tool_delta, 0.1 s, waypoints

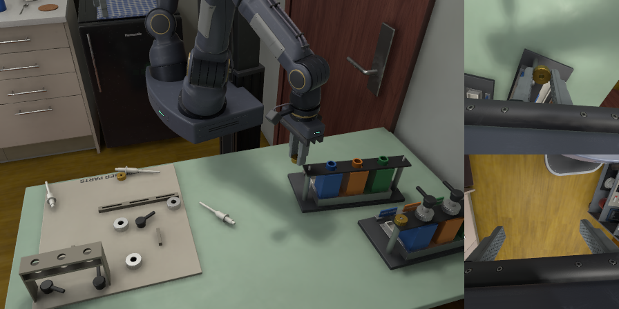R -461 470 1425, 0 100 0, 47 0 -88, 110. L 165 612 768, 0 100 0, -45 0 89, 25. Base. Camera 775, 0 62 78, 100 -1 0

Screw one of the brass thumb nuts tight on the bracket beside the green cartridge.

R499500500 L447483494500499489495 B500500499
